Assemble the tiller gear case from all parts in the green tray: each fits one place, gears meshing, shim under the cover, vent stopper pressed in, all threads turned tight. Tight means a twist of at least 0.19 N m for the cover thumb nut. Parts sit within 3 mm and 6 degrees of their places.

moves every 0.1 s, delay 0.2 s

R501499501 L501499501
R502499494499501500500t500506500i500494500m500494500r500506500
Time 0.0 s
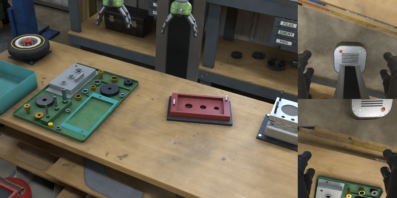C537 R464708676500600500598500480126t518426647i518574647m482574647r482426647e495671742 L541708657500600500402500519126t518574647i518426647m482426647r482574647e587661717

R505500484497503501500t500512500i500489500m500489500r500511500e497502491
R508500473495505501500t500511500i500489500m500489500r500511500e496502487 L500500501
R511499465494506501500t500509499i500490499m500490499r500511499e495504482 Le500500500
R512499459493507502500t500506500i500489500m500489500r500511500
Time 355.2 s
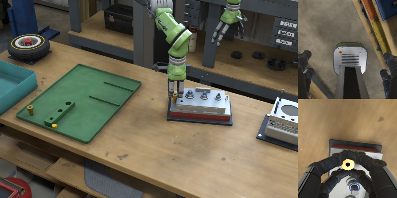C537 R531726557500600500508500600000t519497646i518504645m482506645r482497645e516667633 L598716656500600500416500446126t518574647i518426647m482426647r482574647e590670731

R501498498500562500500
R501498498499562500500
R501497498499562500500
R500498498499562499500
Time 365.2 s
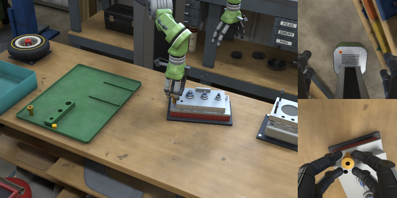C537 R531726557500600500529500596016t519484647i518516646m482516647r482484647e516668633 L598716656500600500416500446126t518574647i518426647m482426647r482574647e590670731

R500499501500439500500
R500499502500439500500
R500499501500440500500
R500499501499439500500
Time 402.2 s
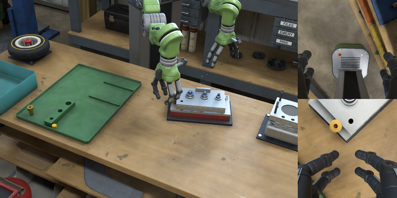C537 R521719543500600500565500424029t518478646i518522647m482522646r482478646e510680615 L593736644500600500416500446126t518574647i518426647m482426647r482574647e584690719

R465499499499492503500t500502500i500499500m500499500r500501500
R458498498499490503500t500506498i500490497m500491497r500509497
R453499497499489504500t500501500i500499500m500499500r500501500
R450499496498488504500t500504499i500493498m500494499r500506499
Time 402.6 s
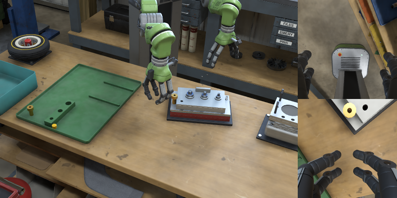C537 R511719542497600499572501430021t518482646i518519647m482519646r482481646e507680616 L593736644500600500416500446126t518574647i518426647m482426647r482574647e584690719

R449499495498487504500t500498501i500503501m500503502r500498502
R448499494498487504500i500503501m500502501
R449498493498487505500
R449499493498487505500
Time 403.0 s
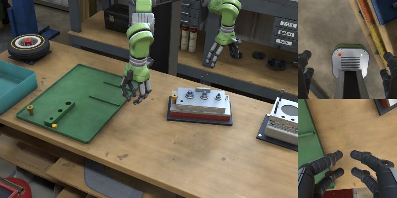C537 R492719541493600497582504442013t518485646i518513645m482515646r482485646e499680616 L592736644500600500416500446126t518574647i518426647m482426647r482574647e584690719

R449498492497487504500r500499500
R449499492497487504500
R449499491497487504500
R450498490496487504500
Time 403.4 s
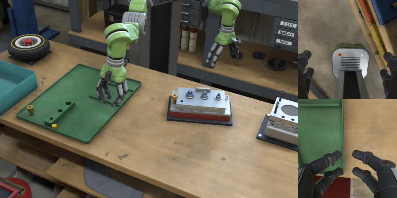C537 R468719537488599492592508461019t518483646i518517647m482517647r482483647e490679615 L593736644500600500416500446126t518574647i518426647m482426647r482574647e584690719

R450498489496486504500
R449498489496486504500
R449499489496486503500
R450501488495486503500
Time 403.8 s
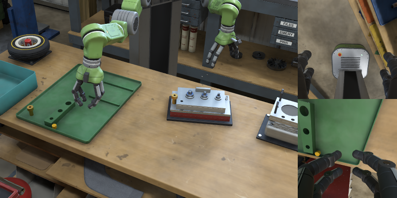C537 R449719533485598486597511477019t518483646i518517647m482517647r482483647e481676614 L592736644500600500416500446126t518574647i518426647m482426647r482574647e584690719

R453509487495486503500
R457517488495487503500
R467522492496490502500
R479524495496493502500
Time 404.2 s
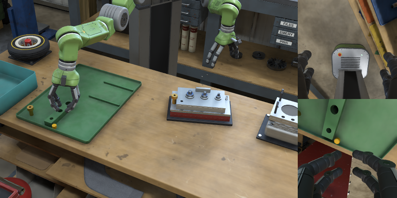C537 R425722528485596478599515499019t518483646i518517647m482517647r482482647e470670611 L592736644500600500416500446126t518574647i518426647m482426647r482574647e584690719

R490520498497496501500
R498514500
R501506501
R501502501
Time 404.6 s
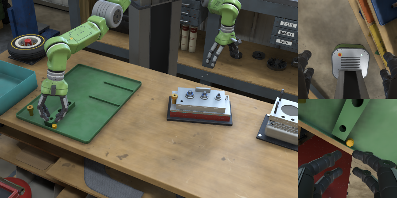C537 R417731525486595473598516507019t518482646i518517647m482517647r482482647e464666610 L592736644500600500416500446126t518574647i518426647m482426647r482574647e584690719

hold
hold
R500505502499502500500
R500512501497505500500
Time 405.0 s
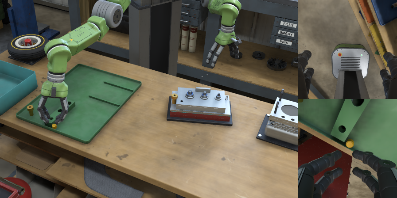C537 R417732525486595472598517507019t518482646i518517647m482517647r482482647e463666610 L593736644500600500416500446126t518574647i518426647m482426647r482574647e584690719

R500516501496506500500
R500514501496506500500
R500512502
R500510502
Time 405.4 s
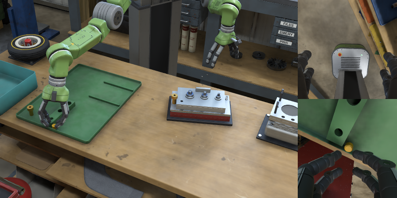C537 R417737525484594471599517501019t518483646i518517647m482517647r482482647e464668611 L592736644500600500416500446126t518574647i518426647m482426647r482574647e584690719

R500506502
R500504502
R501503502
hold
